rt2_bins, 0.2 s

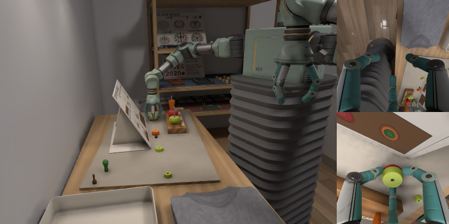R 342 -615 832, 0 0 -100, -45 -89 0, 50, tips 0 -34 147, 29 16 146, -28 16 146. L 347 260 1141, 0 0 -100, 98 17 0, 66, tips 0 41 146, 36 -21 146, -35 -20 146. Base. Camera 948 644 1306, -47 -83 -30, -87 50 -3

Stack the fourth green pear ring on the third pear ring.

0 128 128 137 128 128 128 193 128 128 128 128 128 128 128 128 128 128 128 128 128 128 128 137 128 128 128 128 128 128 128 128 128 128 128 128
